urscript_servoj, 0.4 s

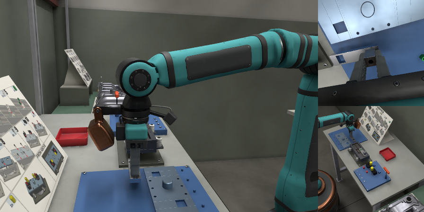R joints -21 -7 109 0 79 8, 544 187 948, 0 -1 -100, -23 97 -1, 20. Camera 450 753 1241, 7 -97 -23, -100 -8 3
servoj([-0.3730, -0.1276, 1.8946, -0.0074, 1.3706, 0.1424])
rq_move(210)

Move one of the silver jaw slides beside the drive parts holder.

servoj([-0.3743, -0.1220, 1.9329, -0.0084, 1.3270, 0.1441])
rq_move(255)
